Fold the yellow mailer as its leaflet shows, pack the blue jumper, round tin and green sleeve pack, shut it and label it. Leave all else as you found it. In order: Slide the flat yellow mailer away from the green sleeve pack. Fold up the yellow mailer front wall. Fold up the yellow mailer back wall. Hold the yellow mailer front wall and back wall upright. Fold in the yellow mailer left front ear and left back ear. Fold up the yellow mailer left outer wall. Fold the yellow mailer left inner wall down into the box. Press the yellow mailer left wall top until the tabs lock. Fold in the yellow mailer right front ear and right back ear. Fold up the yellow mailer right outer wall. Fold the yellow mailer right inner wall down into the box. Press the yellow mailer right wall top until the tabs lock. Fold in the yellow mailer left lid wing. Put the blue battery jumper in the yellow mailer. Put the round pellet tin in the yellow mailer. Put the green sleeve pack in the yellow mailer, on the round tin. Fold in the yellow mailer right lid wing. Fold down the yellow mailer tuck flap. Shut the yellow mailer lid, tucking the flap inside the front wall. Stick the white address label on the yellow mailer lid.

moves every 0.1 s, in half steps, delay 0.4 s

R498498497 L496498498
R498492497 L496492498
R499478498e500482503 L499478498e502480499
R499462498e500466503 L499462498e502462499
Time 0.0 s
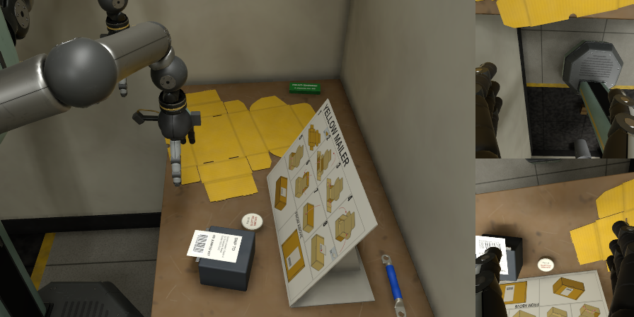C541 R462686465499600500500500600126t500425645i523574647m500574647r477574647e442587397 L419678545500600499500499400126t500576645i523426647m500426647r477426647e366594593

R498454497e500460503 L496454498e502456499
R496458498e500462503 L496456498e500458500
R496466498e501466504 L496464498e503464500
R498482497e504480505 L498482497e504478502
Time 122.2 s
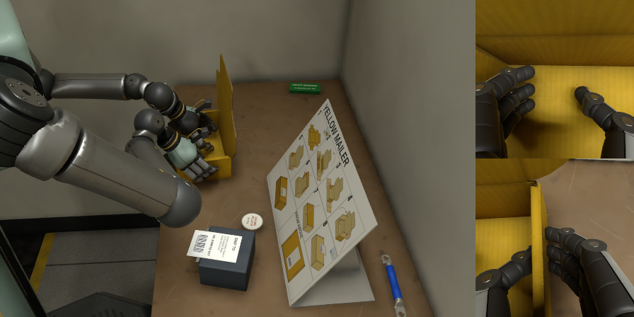C541 R475725493558581508518497402003t500475644i523496645m500496645r477495645e468668410 L472730537550583522516516403047t500533645i523468647m500468647r477469647e355679537

Rt500520493i500488493m500490494r500491495
hold
L499498498500500500500
R499502498
R499506498 L500500500r500499500
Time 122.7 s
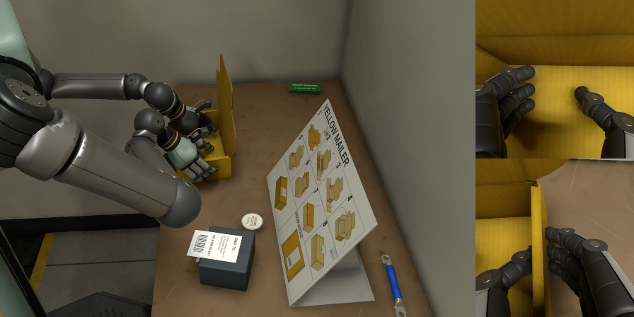C541 R475725493558581508519497402004t500475644i523497645m500496645r477496645e467668410 L472730537550583522516516403047t500533645i523468647m500468647r477468647e355679537

R498508497 Lr500500499
R496510495t500524491i500487492m500489494r500489494
Rt500527489i500485491m500487493r500488493 Lr500501499
Rt500530486i500484489m500485491r500486491
Ri500484490
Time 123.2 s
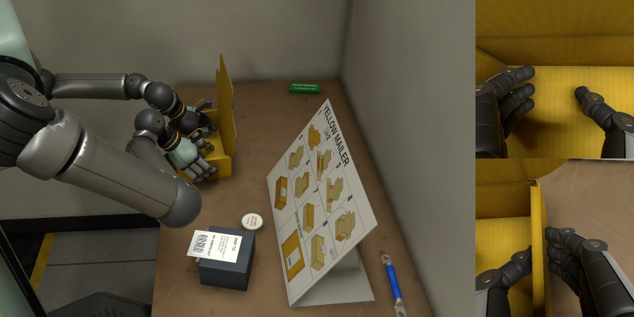C541 R475725494558581509519497402004t500475644i523497645m500496645r477496645e467668410 L472730537550584523516517403047t500533645i523468647m500468647r477467648e355679536

hold
Rr500486492 L500498497
hold
L499496498t500501500i500499500m500499500r500499500
L496472495t500504500i500495500m500495500r500496500
L493442490t500508500i500492500m500492500r500492500
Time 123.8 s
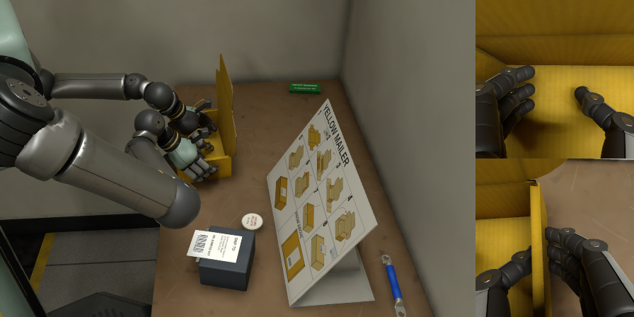C541 R475725494558581509519498402003t500475643i523496645m500496645r477496644e467668409 L472731537550584522516516403047t500533645i523468647m500468647r477468646e355679536

R498510494 L490426487t500511500i500490500m500490500r500490500
L489424488502500499500t500512500i500489500m500489500r500489500
R498508494 L490430490505504496500t500512500i500488500m500488500r500489500
L490442490507512492500t500512500i500488500m500488500r500488500
L489458488509524486500t500513500i500488500m500488500r500488500e466488528
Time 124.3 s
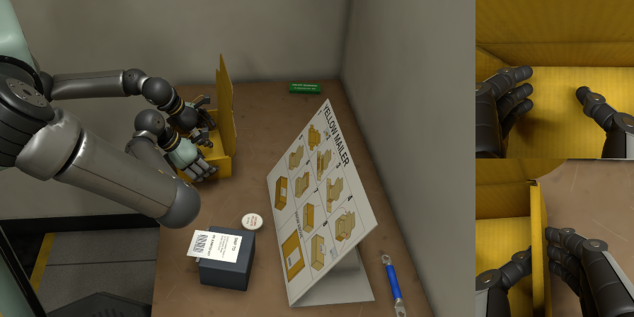C541 R475725494558581509518498402003t500475643i523496645m500496645r477496645e467668409 L471724536550584522516516403054t500536645i523465647m500465647r477465646e355680533

R496510495 L489474486513534480500t500513500i500489500m500489500r500488500
L489484488516540475500t500513500i500489500m500489500r500489500
L487486487517544472500t500512500i500489500m500489500r500489500
L490484487515544471500t500513500i500489500m500489500r500489500
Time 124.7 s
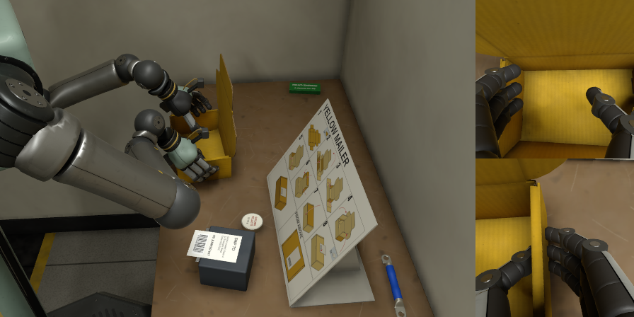C541 R475725494558581509519498402003t500475643i523496645m500496645r477496645e467668409 L469709533554581522512518402081t500550645i523451647m500451647r477451647e357686521

L490484487515546471500i500490500m500490500r500489500
R498508494 L490484490517544472500t500507500i500493500
L492486489517544472500t500504500m500497500
L492486489515544471500t500503499
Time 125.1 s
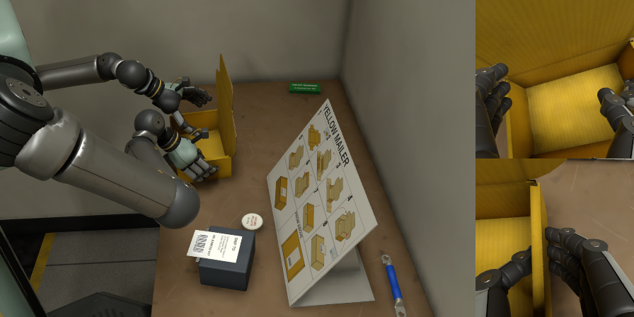C541 R475725494558581509518498402003t500475643i523496645m500496645r477496645e467668409 L468705531572568512488529405110t500564646i523437647m500437647r477437647e340675539

L492486489515544471500e483466531
L494486489515544471500
L499486488515544471500
R498510494 L502484486517544472500
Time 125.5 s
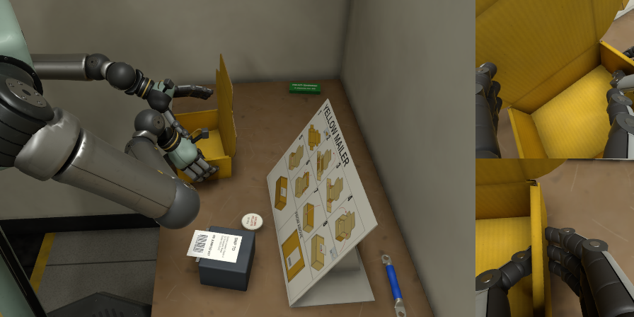C541 R475725494558581509519498402003t500475643i523496645m500496645r477496645e467668409 L466701528585551492465545418126t500575646i523426647m500426647r477426647e329667545

L506484485517544472500
L512486483515544473500
L515486483515544473500
L517486482517544472500
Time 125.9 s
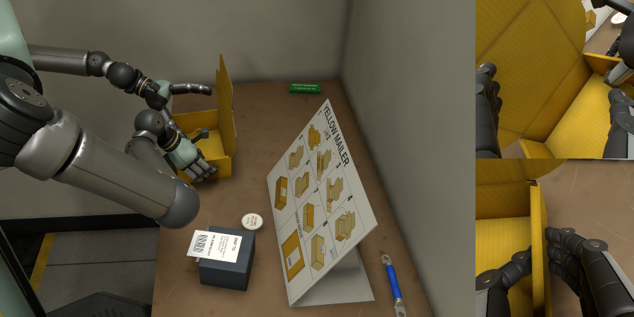C541 R475725494558581509519498402003t500475643i523496645m500496645r477496645e467668409 L465698526588535468453564439126t500576645i523426647m500426647r477426647e328661551

L518486481517544472500
L518484481517544472500
R498508494 L518484481517544472500
L518484481517544472500
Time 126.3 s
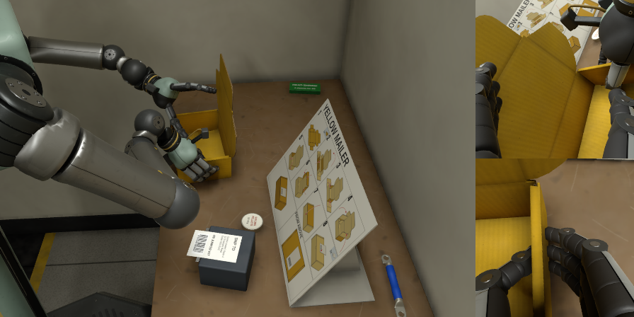C541 R475725494558581509519498402003t500475643i523496645m500496645r477496645e467668409 L468694523579523443452580465126t500576645i523426647m500426647r477426647e337659557

L520484480515542473500
L522490473516534475500
L524496462516526478500
L523502447513518480500
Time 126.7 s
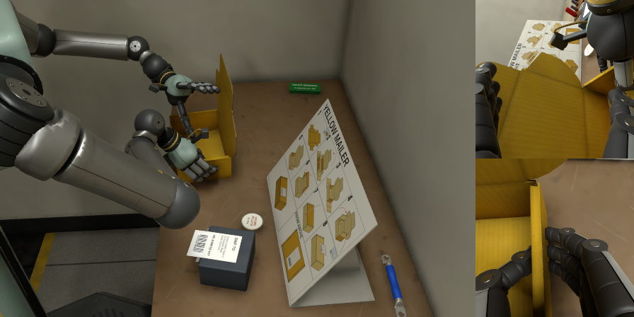C541 R475725494558581509519498402003t500475643i523496645m500496645r477496645e467668409 L472691519560517422463592491126t500576645i523426647m500426647r477426647e355656563

L524508439508510481500
L519516440506504485500
L516518445504502492500
L514518452502500496500
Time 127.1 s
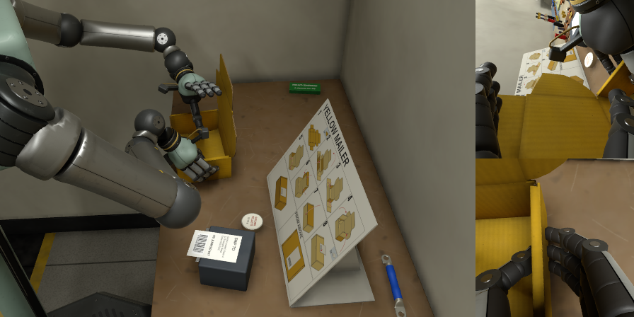C541 R475725494558581509519498402003t500475643i523496645m500496645r477496645e467668409 L476690513541517410481598510126t500576645i523426647m500426647r477426647e375651565

L511518459
L507512472
hold
hold
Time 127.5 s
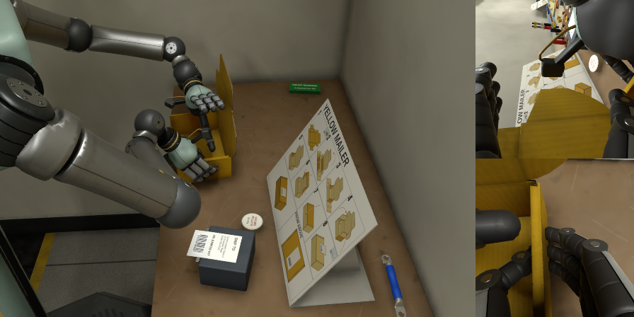C541 R475725494558581509519498402003t500475643i523496645m500496645r477496645e467668409 L481693500538517409493598516126t500576645i523426647m500426647r477426647e381654561

hold
R498510494 L499504498
L500510497
L499512496
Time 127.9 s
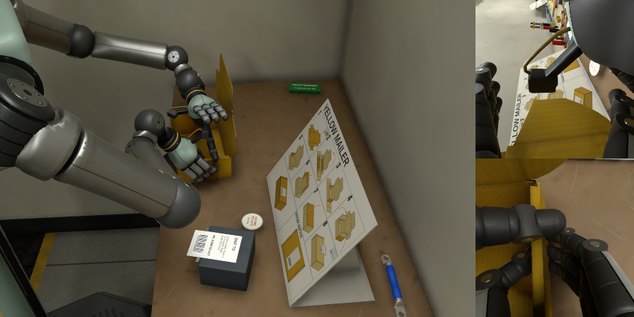C541 R475725494558581509519498402003t500475643i523496645m500496645r477496645e467668409 L483696495538517409493598516126t500576645i523426647m500426647r477426647e382656558

L500512497
L499512498
L499512498
L499516498
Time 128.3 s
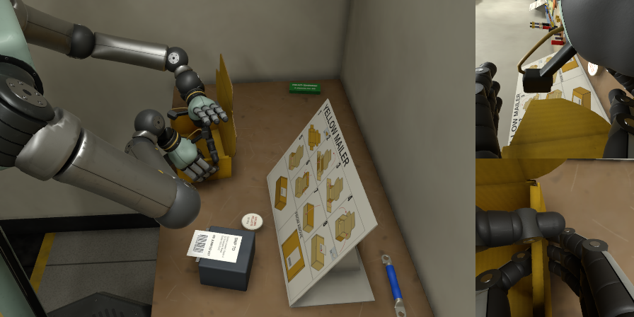C541 R475725494558581509519498402003t500475643i523496645m500496645r477496645e467668409 L483697495538517409493598516126t500576645i523426647m500426647r477426647e383656558

L500520497
L500518497t500507498
Lt500510496
R498508497 Lt500513495
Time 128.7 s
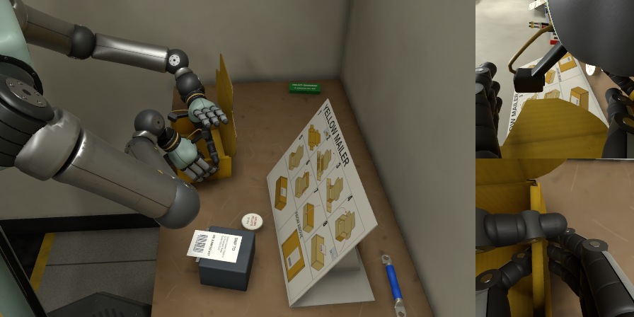C541 R475725494558581509518498402003t500475643i523496645m500496645r477496645e467668409 L483699495538518409493598516126t500572647i523426647m500426647r477426647e383657558

L499510496t500513494
Lt500515493
L499514498t500515492
L499522498t500516491
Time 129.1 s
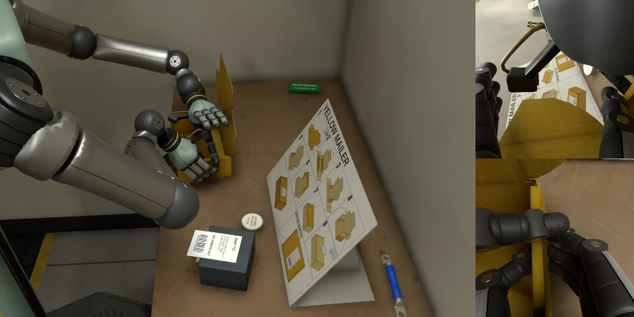C541 R475725494558581509518498402003t500475643i523496645m500496645r477495645e467668409 L483700495538518409493598517124t500568649i523426647m500426647r477426647e384657557

R498510494 L499528498t500517490
L499532498t500521489
L500534497t500526487
R498512497 L500534497t500530486
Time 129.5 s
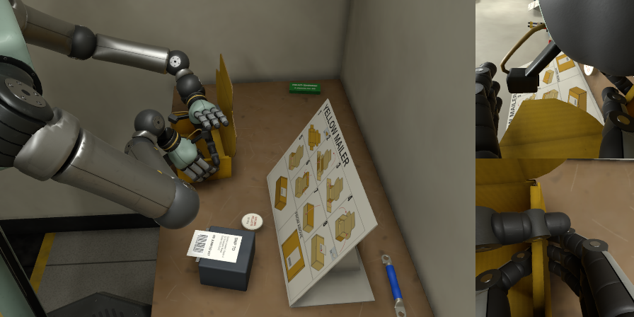C541 R475725494558581509519497402003t500475644i523497645m500496645r477495645e467668409 L483700495538518409493598517124t500568649i523426647m500426647r477426647e384657557

L500534497t500533484
L500536497t500535482
Lt500537480
Lt500539479
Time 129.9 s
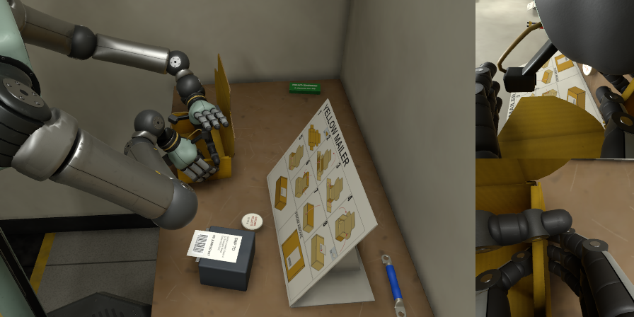C541 R475725493559581509518498402003t500475644i523497645m500496645r477495644e466669409 L483701495538519410493598517118t500561649i523426647m500426647r477426647e385657557

L499538498t500539478
hold
hold
R499514496 Lt500535479
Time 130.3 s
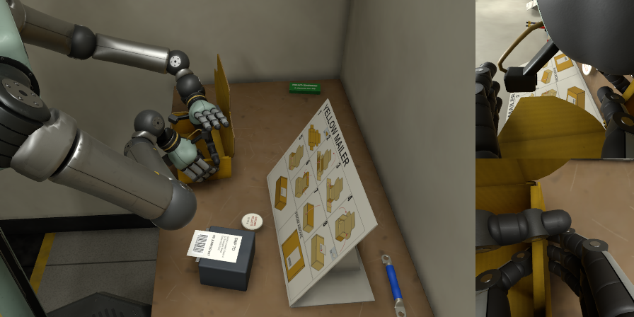C541 R475725493559580509518498402003t500475644i523496645m500496645r477495644e466669409 L483700495538519410493598518120t500564649i523426647m500426647r477426647e385656557

R499518496
R499520496
R499522496t500531486i500486492m500486492r500487492 Lt500535479
hold
hold
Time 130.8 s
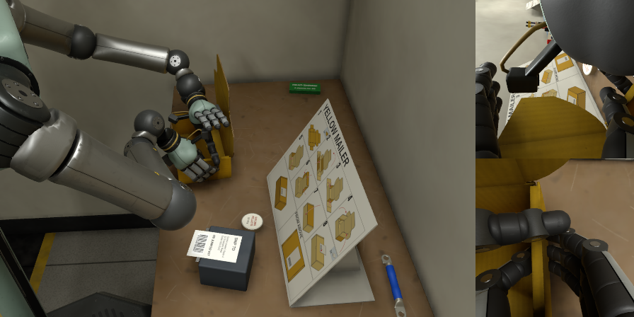C541 R475725493559580509518498402003t500475644i523496644m500496644r477495644e466669409 L483700494538519410493598518122t500566648i523426647m500426647r477426647e385656557

R499522496
hold
Lt500538479
hold
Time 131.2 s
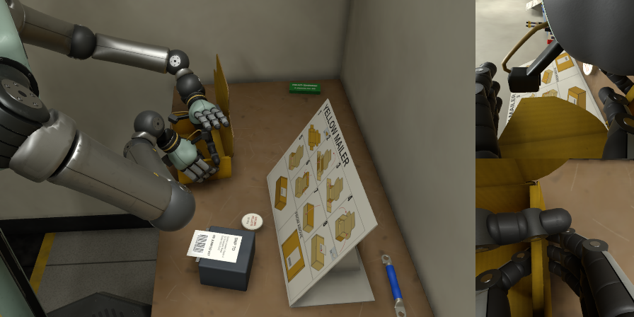C541 R475726494559580510518498402003t500475644i523496644m500496644r477496644e466669409 L483700494538519410493598518121t500564648i523426647m500426647r477426647e385656557

L506504501500500500500t500527487i500501500m500501500r500501500
L501498502497500500500t500507496i500505500m500504500r500505500
R498522494 L493498508492500499500t500495499i500508500m500508500r500508500
L483494521490496503500t500487500i500510499m500510499r500510499
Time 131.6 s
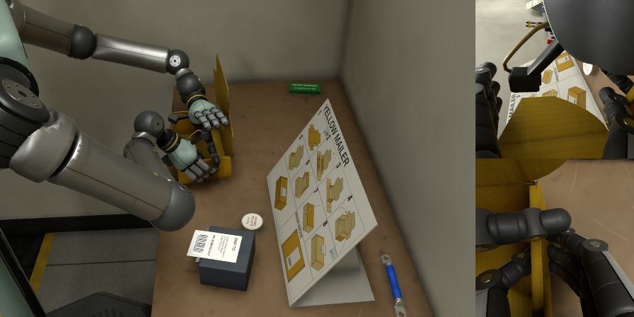C541 R475726494559580510518499402003t500475644i523496644m500496644r477496644e466669409 L483700494538519410493598518122t500566648i523426647m500426647r477426647e385656557

R498520494 L479484531487490513500t500489500i500510499m500510499r500510499
L471488545480482523500t500492500i500510500m500510500r500510500
R498518494 L465500560474476532500t500494500i500510500m500510500r500510500
L461508565472474536500t500495500i500511500m500511500r500511500
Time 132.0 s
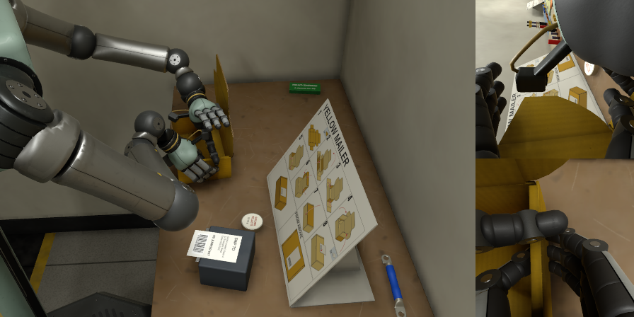C541 R475726494558581510519499402003t500475643i523496644m500496644r477496644e466669409 L483699495539518410491598516118t500568645i523433647m500433647r477433647e384657558

L463508566472474536500t500495500i500511500m500511500r500511500
R498520494 L464508565472474536500t500493500i500511500m500511500r500511500
L466508564472474536500t500492500i500511500m500511500r500511500
L467508563474474535500t500491500i500512500m500511500r500512500
